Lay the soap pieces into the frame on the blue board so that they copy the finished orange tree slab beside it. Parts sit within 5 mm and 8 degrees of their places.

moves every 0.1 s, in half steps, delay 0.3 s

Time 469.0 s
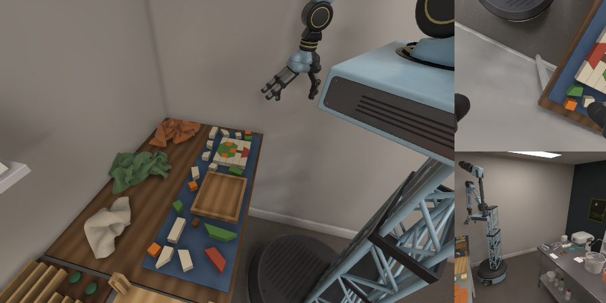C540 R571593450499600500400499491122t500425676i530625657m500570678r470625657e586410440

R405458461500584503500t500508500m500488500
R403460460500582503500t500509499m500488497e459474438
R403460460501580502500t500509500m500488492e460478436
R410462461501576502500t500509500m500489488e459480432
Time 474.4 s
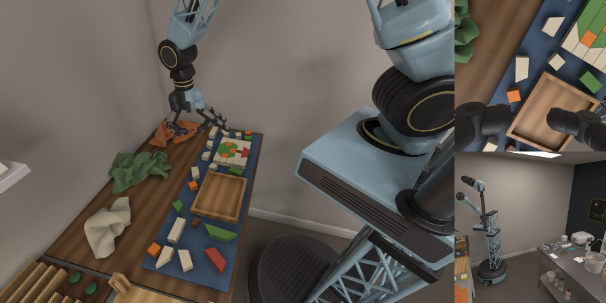C540 R472613407506600502597493523031t500472658i530625657m500526661r470625657e530453371

R500542500e502542499
R500544500e500544500
R500544500e500544500
R500544500e500544500
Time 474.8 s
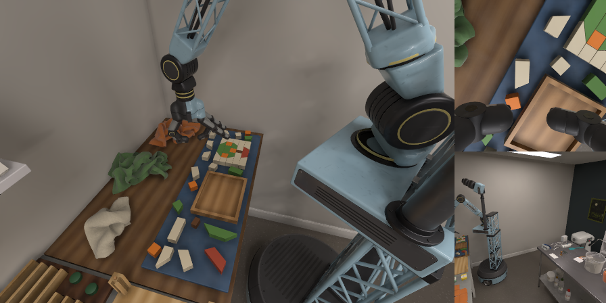C540 R472622407506600502597493523031t500472658i530625657m500526661r470625657e530462371

R500542500e500544500
R500542500e503542500
R501546502e500544500
R503546500e500544500
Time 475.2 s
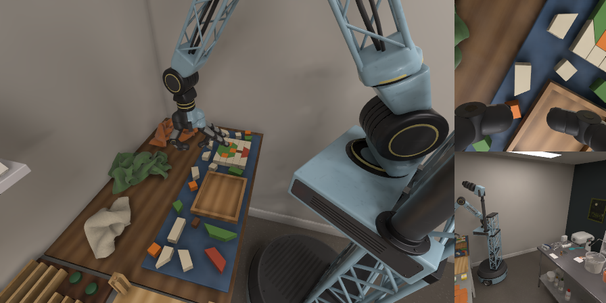C540 R472632407506600502597493523031t500472658i530625657m500526661r470625657e530471371

R500542500e502542499
R500542500e502542499
R500542500e500544500
R500542500e501542502
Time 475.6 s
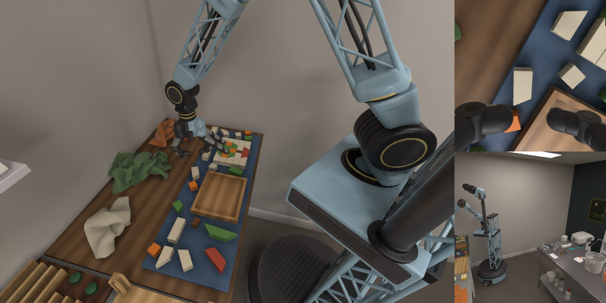C540 R472641407506600502597493523031t500472658i530625657m500526661r470625657e530480371

R500536500e504540499
R500530500e509538498
R500524500e506528498
R500516500e502518499
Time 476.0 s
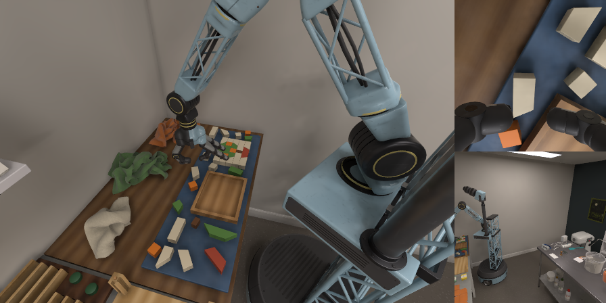C540 R472649407506600502597493523031t500472658i530625657m500526661r470625657e530489371

hold
hold
R501502502
hold
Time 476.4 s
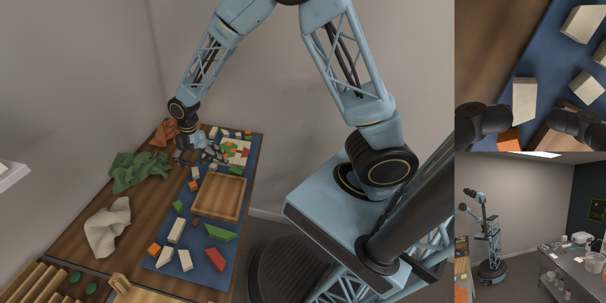C540 R472653407506600502597493523031t500472658i530625657m500526661r470625657e531495371

hold
R499510496
R499520493500502500500
R496526490
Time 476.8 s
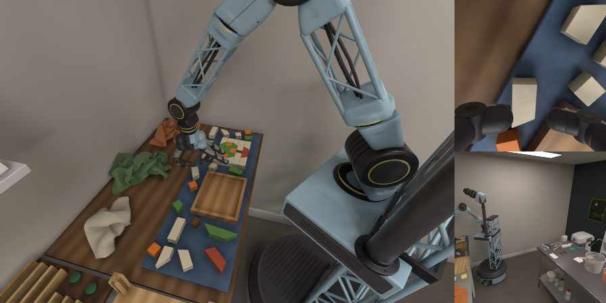C540 R472654407506600502597493523031t500472658i530625657m500526661r470625657e531495371

R495524488
R496522493
R499520496
R499516498
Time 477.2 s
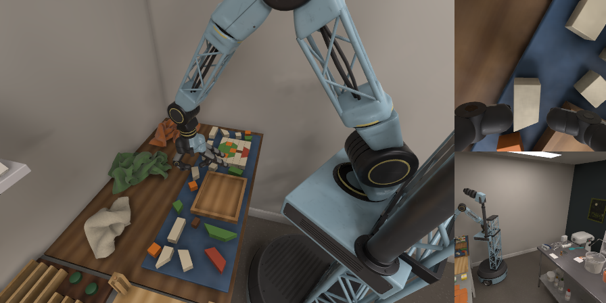C540 R472658406507600501597493522031t500472658i530625657m500526661r470625657e529497371

R500512497
R500506500
hold
hold
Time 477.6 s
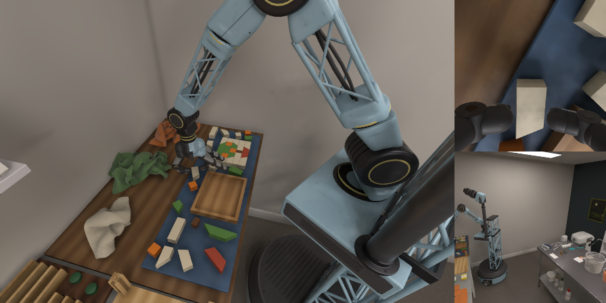C540 R471661405507600502597493522031t500472658i530625657m500526661r470625657e526499371

hold
Rt500501500m500498500
Rt500504500m500494500
hold
Rt500505499m500494499
Rm500494499
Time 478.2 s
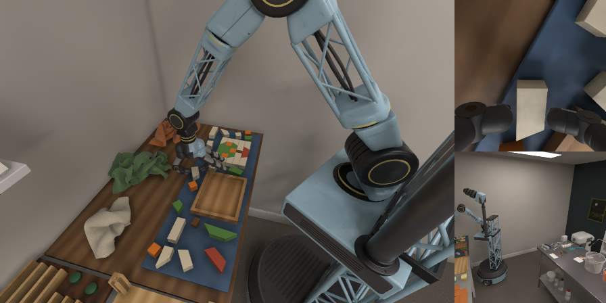C540 R471662405506600501597493522031t500472658i530625657m500526661r470625657e525499371

Rt500500499m500500499
Ri500499501m500496498r500499501
Ri500496504r500496504
Rt500501499i500494505r500494505
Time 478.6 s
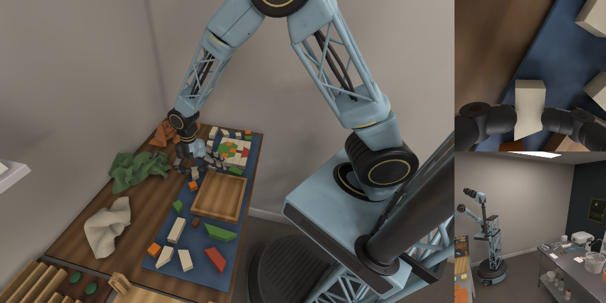C540 R471662405506600501597493522022t500475658i530625657m500520661r470625657e525499371

Rt500502499i500494505r500494505
Ri500496504r500496504
Ri500495504r500495504
Ri500497502r500497502
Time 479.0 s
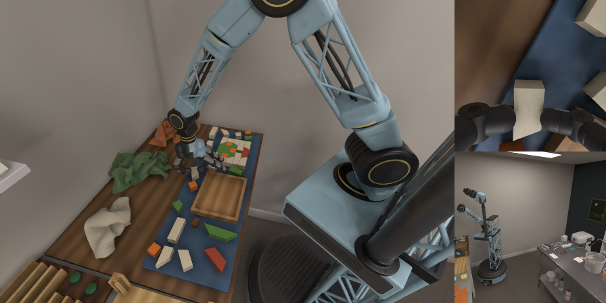C540 R471662405506600501597493522022t500474658i530621660m500519660r470621660e525499371

R500498500i500499500m500496498r500499500
R500484500t500503499i500502498r500502498
R502466499i500503498r500503498
R505448496500494500500
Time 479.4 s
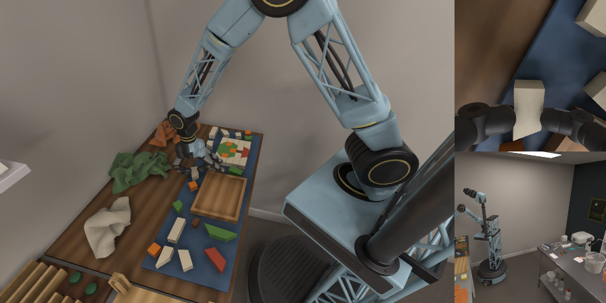C540 R471662405506600501597493522022t500474658i530614666m500519660r470614666e525499371

R509438489500482500500r500503497
R520448474500458500500
R531466460500436500500
R540484449499418498500r500495503
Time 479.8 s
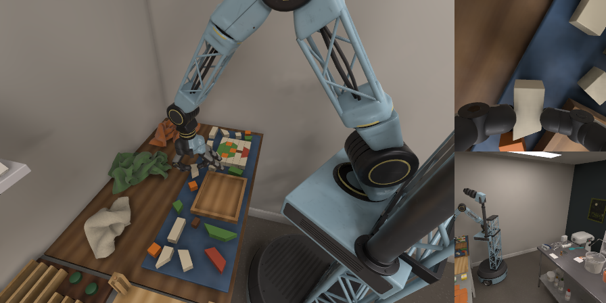C540 R472656404506600502597494523022t500475658i530613667m500519660r470613667e529496370

R542494445499410498500i500499500r500492505
R545500442499408498500
R545500442500408500500
R545500442500408500500i500495503
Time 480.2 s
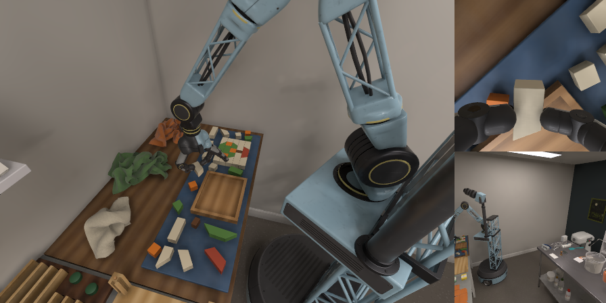C540 R477648397505600504579494560022t500475658i530614666m500519660r470613666e540488368

R545498442499408498500i500493504
R546500444499410498500
R545500445499408498500
R545500442500408500500
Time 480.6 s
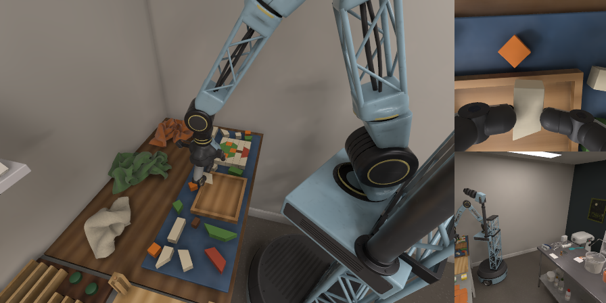C540 R486648386501600506525493597022t500475658i530612667m500519660r470606671e548483368

R545500442500408500500
R545502442499408498500e530488513
R545506445499410498500e524492519
R542510450497416500500e513496515
